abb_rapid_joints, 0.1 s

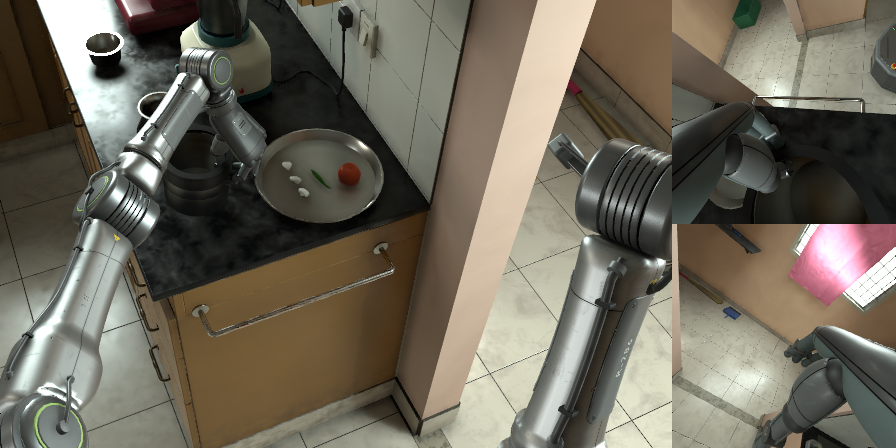R joints 120 8 37 14 -117 26, 710 26 1519, 0 0 -100, 100 0 0, 114, tips 18 -13 147, 25 124 148, 5 125 149, -15 125 145, -33 123 122. L joints 43 70 34 66 -101 -85, 532 833 985, -22 25 -94, -63 70 34, 0, tips 17 -51 146, 24 -66 149, 4 -65 148, -15 -61 145, -32 -63 130. Torso joints 717. Camera 209 -243 2166, 30 57 -77, 90 -42 4
T_ROB_R: MoveAbsJ [120.2,8.4,37.5,13.7,-116.6,25.8], vmax, fine, tool0;
T_ROB_R: g_MoveTo 114.2;
T_ROB_R: Set_thumb [17.7,-12.7,147.0];
T_ROB_R: Set_index [25.1,124.1,148.4];
T_ROB_R: Set_middle [4.7,124.6,149.1];
T_ROB_R: Set_ring [-14.9,125.1,144.7];
T_ROB_R: Set_little [-33.4,122.9,122.4];
T_ROB_L: MoveAbsJ [43.2,70.3,34.0,66.5,-101.0,-84.8], vmax, fine, tool0;
T_ROB_L: g_MoveTo 0.0;
T_ROB_L: Set_thumb [17.5,-50.7,145.6];
T_ROB_L: Set_index [23.7,-66.0,148.9];
T_ROB_L: Set_middle [4.5,-64.6,147.8];
T_ROB_L: Set_ring [-14.8,-61.3,144.9];
T_ROB_L: Set_little [-32.2,-63.4,130.0];
Set_torso [717.4];

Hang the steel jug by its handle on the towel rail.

T_ROB_R: MoveAbsJ [120.1,8.4,37.7,13.7,-116.6,25.8], vmax, fine, tool0;
T_ROB_L: MoveAbsJ [42.2,69.1,38.8,66.7,-101.4,-80.4], vmax, fine, tool0;
T_ROB_L: Set_thumb [20.0,-71.5,136.7];
T_ROB_L: Set_index [23.4,-47.0,140.8];
T_ROB_L: Set_middle [5.2,-57.1,144.1];
T_ROB_L: Set_ring [-14.8,-61.7,144.9];
T_ROB_L: Set_little [-32.3,-63.3,130.0];
